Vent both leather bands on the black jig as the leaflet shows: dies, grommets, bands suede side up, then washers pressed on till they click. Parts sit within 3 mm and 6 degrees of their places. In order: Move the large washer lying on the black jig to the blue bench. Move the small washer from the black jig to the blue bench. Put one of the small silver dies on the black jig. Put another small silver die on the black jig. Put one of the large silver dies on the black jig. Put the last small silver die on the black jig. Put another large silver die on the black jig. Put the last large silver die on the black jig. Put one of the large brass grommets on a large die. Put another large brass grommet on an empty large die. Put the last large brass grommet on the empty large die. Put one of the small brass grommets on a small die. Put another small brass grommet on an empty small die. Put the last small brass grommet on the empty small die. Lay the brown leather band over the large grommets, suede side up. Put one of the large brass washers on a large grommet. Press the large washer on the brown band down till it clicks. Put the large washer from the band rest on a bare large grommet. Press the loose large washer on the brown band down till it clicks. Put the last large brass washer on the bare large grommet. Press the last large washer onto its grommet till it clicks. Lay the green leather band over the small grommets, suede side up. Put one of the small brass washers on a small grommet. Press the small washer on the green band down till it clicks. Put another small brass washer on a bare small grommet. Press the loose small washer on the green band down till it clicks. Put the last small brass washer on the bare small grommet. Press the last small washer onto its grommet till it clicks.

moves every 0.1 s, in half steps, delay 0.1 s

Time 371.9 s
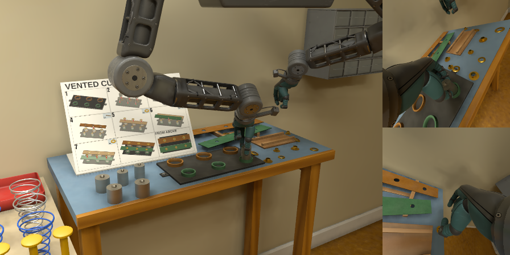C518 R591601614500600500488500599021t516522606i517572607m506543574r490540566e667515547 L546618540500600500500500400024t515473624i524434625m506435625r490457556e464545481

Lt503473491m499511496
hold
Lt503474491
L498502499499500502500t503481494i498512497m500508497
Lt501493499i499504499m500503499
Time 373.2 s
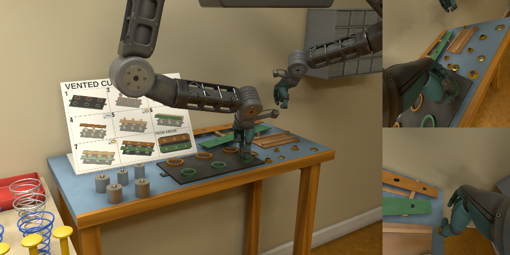C518 R591601614500600500488500599021t516522606i517572607m506543574r490540566e667515547 L546620540500600500500500400043t514482624i524424626m506424625r490458561e465545481

L500496500r500501504
L500482500
L500466500t501503500i500497500m500496500e488498501
L500450500e487496501
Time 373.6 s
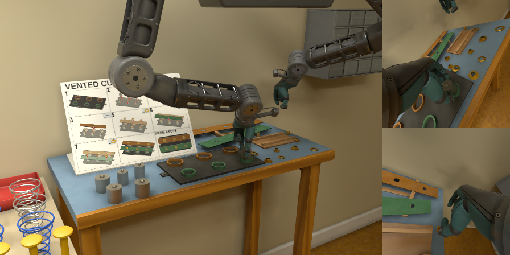C518 R591601614500600500488500599021t516522606i517572607m506543574r490540566e667515547 L546617540500600500500500400043t515483624i524424626m506424625r490460566e465545481

L496442500t500503500e484494497
L481428494500498500500e473488488
L460418486e456482480
L431432478500496500500e432470471
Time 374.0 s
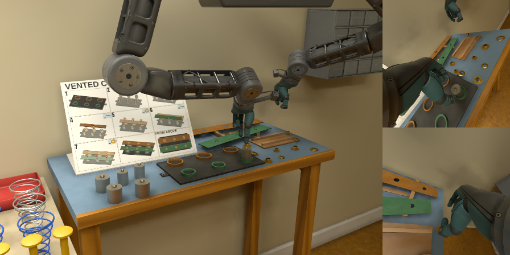C518 R592601614500600500488500599021t516522606i517572607m506543574r490540566e667515547 L543601539500600500501500400050t515486624i524421626m506421625r490460566e458543479

L408458471e415456468
L394480468499496502500e406442466
L392494467499496502500e407432467
L393500465500496500500e411424469
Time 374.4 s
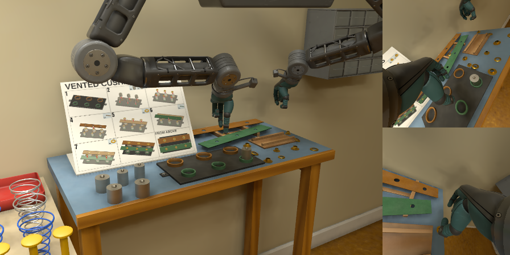C518 R591601614500600500488500599021t516522606i517572607m506543574r490540566e667515547 L525595533500600500503500400050t515486624i524421626m506421625r490460566e445535474

L393502465500496500500e415418470
L391502464500496500500e421410475
L392502467500496500500
L392502467500496500500
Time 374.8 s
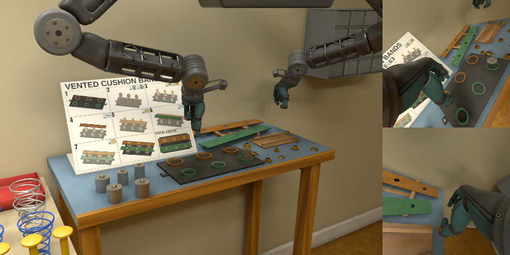C518 R591601614500600500488500599021t516522606i517572607m506543574r490540566e667515547 L503596525500600500506500400050t515486624i524421626m506421625r490460566e427518467

L393500465500496500500
L393500465499496502500
L392502467499496502500
L394514468500494500500
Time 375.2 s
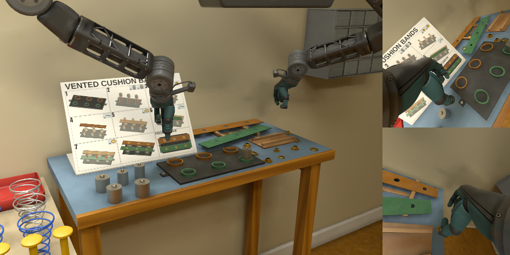C518 R591601614500600500488500599021t516522606i517572607m506543574r490540566e667515547 L481596518500600500508500400050t515486624i524421626m506420625r490460566e415497464

L398528467
L418554472500496500500
L441574480
L469572490500496500500
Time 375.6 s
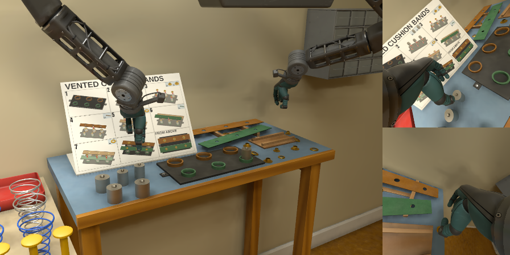C518 R591601614500600500488500599021t516522606i517572607m506543574r490540566e667515547 L461603511500600500511500401050t515486624i524421626m506421625r490460566e411484463

L486552496
L498528499
L500512500
hold
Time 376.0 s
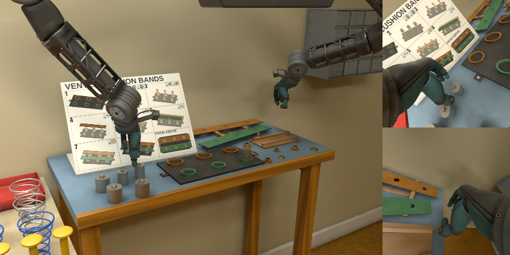C518 R591601614500600500488500599021t516522606i517572607m506543574r490540566e667515547 L459613511500600500512500401050t515486624i524421626m506420625r490460566e413491463

hold
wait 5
L511508500
L518518499
L519526497
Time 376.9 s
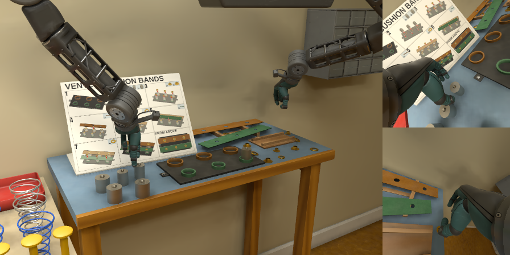C518 R591601614500600500488500599021t516522606i517572607m506543574r490540566e667515547 L459614511500600500513500401050t515486624i524421626m506420625r490460566e414492463

L508528497
L503526499
L502524501e505518509
L502514501
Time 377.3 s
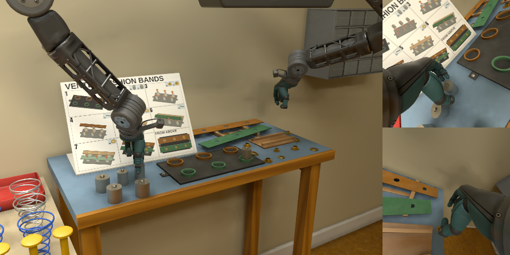C518 R591601614500600500488500599021t516522606i517572607m506543574r490540566e667515547 L461619510500600500513500401050t515486624i524421626m506420625r490460566e416498463

hold
hold
Lt500493500i500507500m500506500
Lt500487500i500513500m500512500
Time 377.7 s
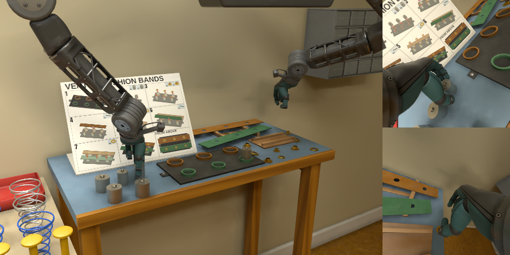C518 R591601614500600500488500599021t516522606i517572607m506543574r490540566e667515547 L462621510500600500513500401050t515486624i524421626m506421625r490460566e416499464

Lt500488500i499513500m500512500
Lt500490500i499507500m500510500
Lt500502500i500501499m500505500
Lt501494498i499507498m500502499
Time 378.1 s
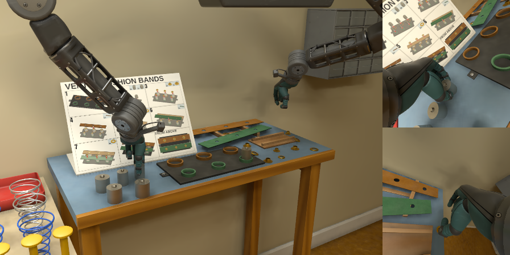C518 R591601614500600500488500599021t516522606i517572607m506543574r490540566e667515547 L462621511500600500513500401027t515475625i524432626m506433625r490460566e416499464

Lt502479493i498513496m500508496r500500497
Lt503472491i498515496m500510495
L500498500r500500497
L499484502i498515496m499510496r500500497
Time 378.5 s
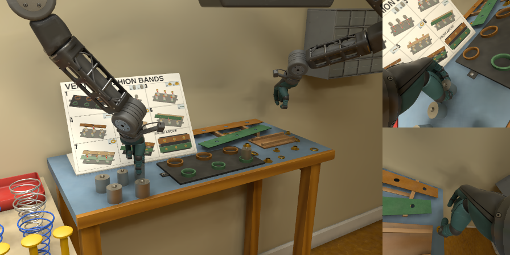C518 R591601614500600500488500599021t516522606i517572607m506543574r490540566e667515547 L462621510500600500513500401024t515474624i524434625m506435625r490460563e416499464

L502468501
L517452506r500500497
L540446509t503476492r500499497
L571458519t503474491i498516495
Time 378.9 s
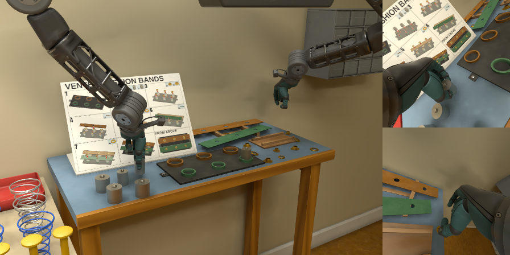C518 R591601614500600500488500599021t516522606i517572607m506543574r490540566e667515547 L463615511500600500513500401024t515473624i524434626m506435625r490460560e415496464

L589474521t503473490m500511495r500499497
L601488524t503471489i497518494m500512495r500499498
L601496524t503472490i497517494
L600498526t503473490r500499499
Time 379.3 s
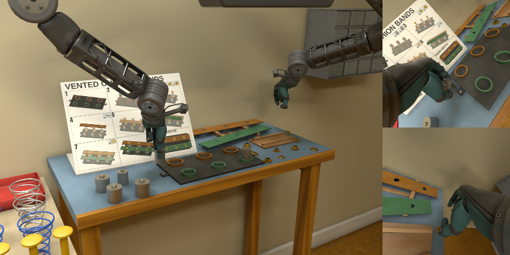C518 R591601614500600500488500599021t516522606i517572607m506543574r490540566e667515547 L482609516500600500513500401024t515473624i525434626m506435625r490458557e420507464

L601498524t503474491i497516495m500511496r500499499e550578511
L601498524t503475491i497515495m500510496e555576514
L600500526t503476492e561574515
L599502525t503477493m500509497e569570513
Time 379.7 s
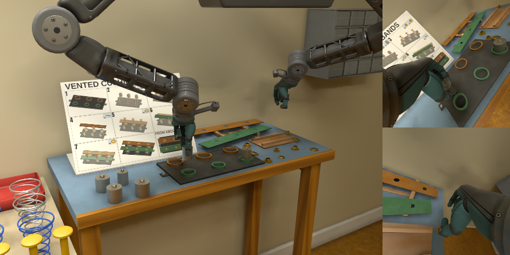C518 R591601614500600500488500599021t516522606i517572607m506543574r490540566e667515547 L503609521499600500513500401024t515473624i524434626m506435625r490457556e432523466

L591508521i497514496e568564515
L568514515t503478493
L540518509
L515512505m500508497
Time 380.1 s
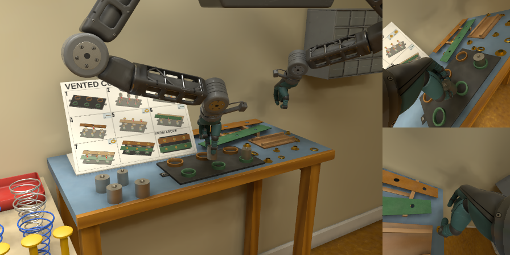C518 R592601614500600500488500599021t516522606i517572607m506543574r490540566e667515547 L520612525500600500513500401024t515473624i524434626m506435625r490457556e443533469

L505504502t502478493
hold
L500500500
hold
hold
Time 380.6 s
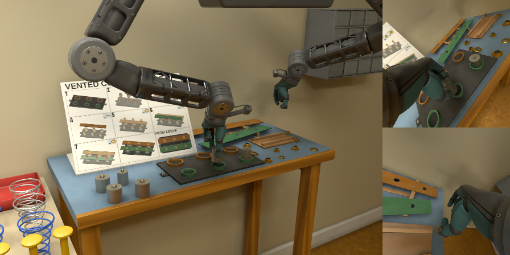C518 R591601614500600500488500599021t516522606i517572607m506543574r490540566e667515547 L521613526500600500513500401024t515473624i524434626m506435625r490457556e444534469

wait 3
L505504502
L513512506
L511516505
L505518502
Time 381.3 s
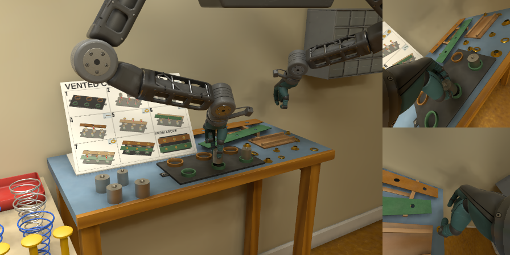C518 R591601614500600500488500599021t516522606i517572607m506543574r490540566e667515547 L523615526500600500513500401024t515473624i524434626m506435625r490457556e446535470

L500518500
L500516500
L500510500
hold
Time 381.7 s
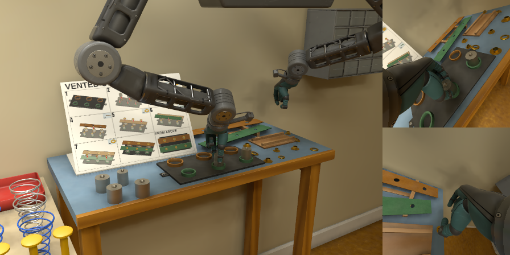C518 R592601614500600500488500599021t516522606i517572607m506543574r490540566e667515547 L523619526500600500513500401024t515473624i524434626m506435625r490457556e447536470

hold
hold
L500502500t501488497i499508498m500505498
Lt501500500i500501500m500501500
Lt500502500i500498500m500498500
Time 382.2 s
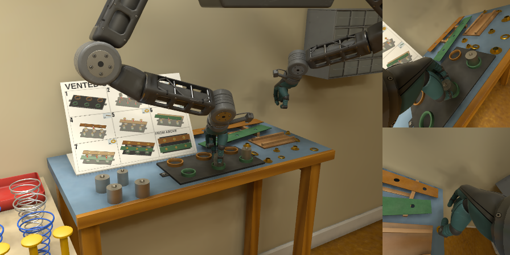C518 R591601614500600500488500599021t516522606i517572607m506543574r490540566e667515547 L523619526500600500513500401025t515474624i524434626m506435625r490457556e447536470

Lt500503500i500495500m500495500
Lt500508500i500489500m500490500r500501502
Li500492499r500502506
Lt500504500i500496499m500495500r500503507
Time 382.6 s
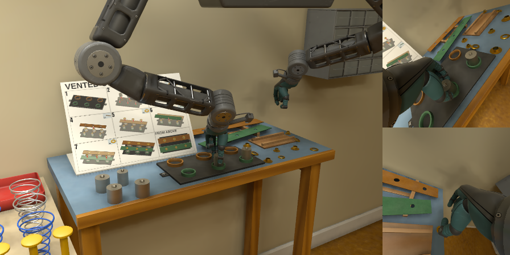C518 R591601614500600500488500599021t516522606i517572607m506543574r490540566e667515547 L523619526500600500513500401035t515478624i524428626m506429625r490457556e447536470

Lm500499500r500502506
L500490500t500499500i500501500r500500504
L500474500r500500503
L498458499t500508500i500492500m500492500
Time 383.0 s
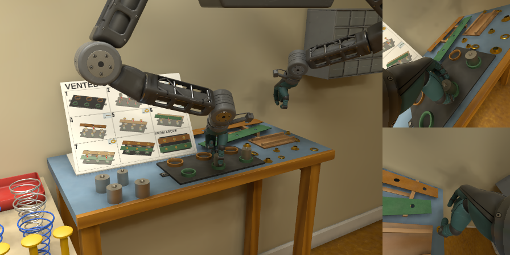C518 R591601614500600500488500599021t516522606i517572607m506543574r490540566e667515547 L523618526500600500513500401043t515482624i524424625m506424625r490460564e447535470

L498450499500502500500r500500501e483488499
L485444489e469478495
L463438475500504500500
L441448456500504500500
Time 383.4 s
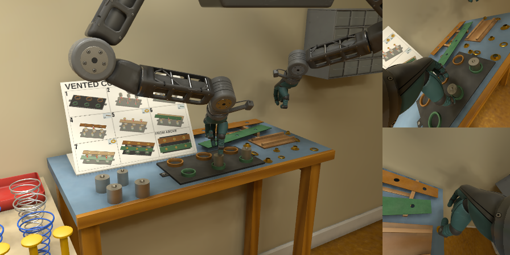C518 R592601614500600500488500599021t516522606i517572607m506543574r490540566e667515547 L522609526500600500512500401058t515489624i524417625m506417625r490460566e443533469

L424468446500504500500
L416486438500504500500
L412496436500504500500
L411500436500504500500
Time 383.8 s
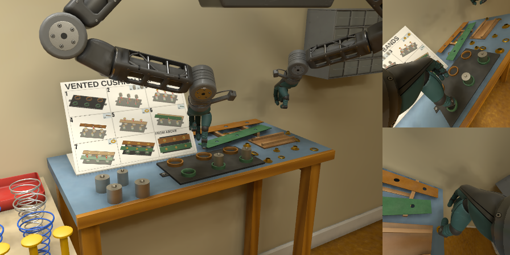C518 R591601614500600500488500599021t516522606i517572607m506543574r490540566e667515547 L508601515500600500509500400059t515490624i524416625m506417625r490460566e429518463

L410502437502504501500
L412500436500504500500
L412500436500504500500
L412504436500506500500
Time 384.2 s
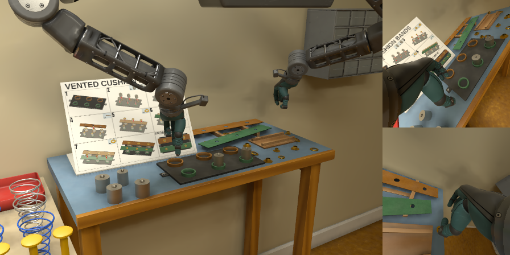C518 R591601614500600500488500599021t516522606i517572607m506543574r490540566e667515547 L489601502500600500506500400059t515490624i524416625m506417625r490460566e418500460

L412508436
L418520439500504500500
L427540447500504500500
L447552461500504500500
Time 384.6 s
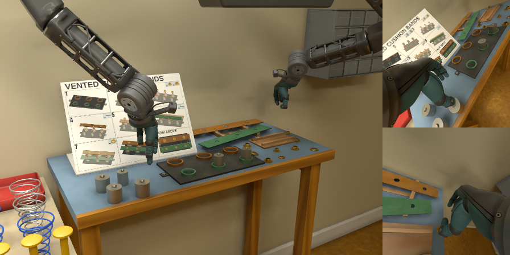C518 R591601614500600500488500599021t516522606i517572607m506543574r490540566e667515547 L472603488500600500502500400059t515490624i524416625m506417625r490460566e413486460

L472550479500504500500
L490536493
L498518499
L500506500
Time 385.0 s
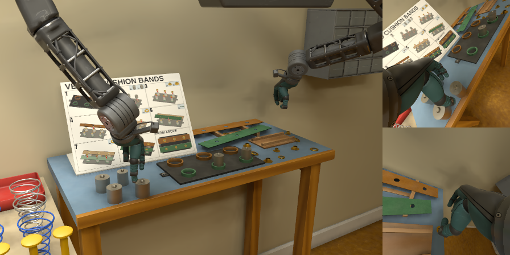C518 R592601614500600500488500599021t516522606i517572607m506543574r490540566e667515547 L464613483500600501499501400059t515490624i524416625m506417625r490460566e414489459

hold
hold
hold
hold
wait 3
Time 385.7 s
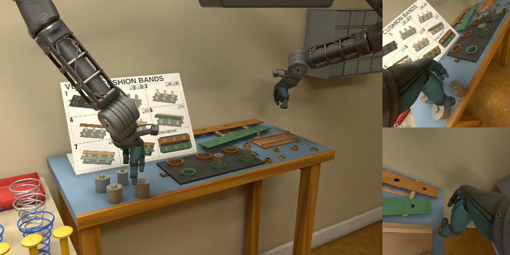C518 R591601614500600500488500599021t516522606i517572607m506543574r490540566e667515547 L464613483500600500499500400059t515490624i524416625m506417625r490460566e414489459

L509510500
L519518497e507526503
L519526497
L511528500
L503528499
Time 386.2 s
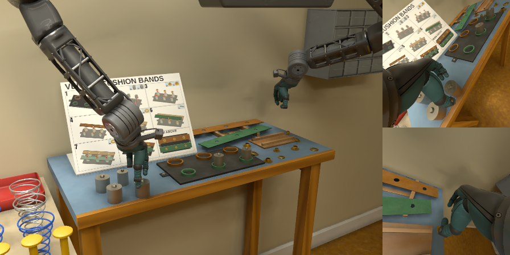C518 R592601614500600500488500599021t516522606i517572607m506543574r490540566e667515547 L467616482500600501499501400059t515490624i524416625m506417625r490460566e415493460

L502524501
L500514500
L500506500
hold
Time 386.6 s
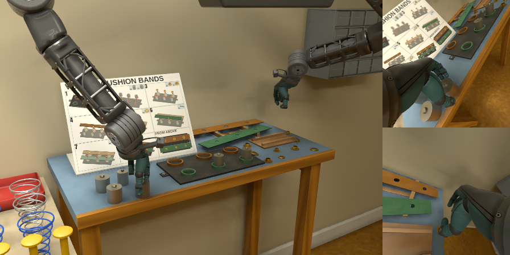C518 R591601614500600500488500599021t516522606i517572607m506543574r490540566e667515547 L467621482500600501499501400059t515490624i524416625m506417625r490460566e417498459

Lt500492500i500506500m500506500
Lt500486500i500512500m500512500
Lt500487500i500512500m500512500
Lt500499500i500501500m500501500
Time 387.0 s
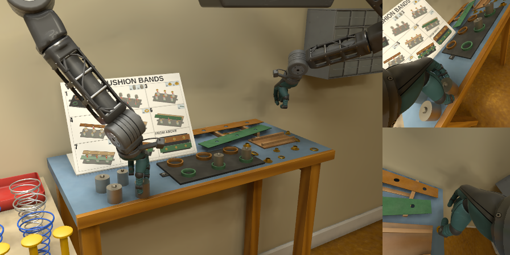C518 R591601614500600500488500599021t516522606i517572607m506543574r490540566e667515547 L467621482500600500499500400041t515481625i524425625m506425625r490460566e417498459

Lt501491498i499504499m500503499r500500499
Lt502476493i498511497m500510496r500500497
Lt504463486i498519495m499518493
Lt504465487m499517494r500500497
L499496502i498520495m500517494r500500497
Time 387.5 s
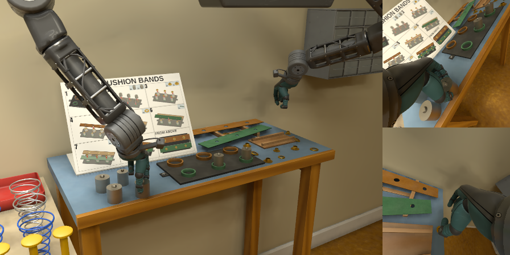C518 R591601614500600500488500599021t516522606i517572607m506543574r490540566e667515547 L467621482500600500499500400033t515476624i524427625m506428624r490460563e417498459

L500482500
L503464503r500500497
L516448518i497519495m499516495
L535444540t503466487i497518495m499515495r500499497
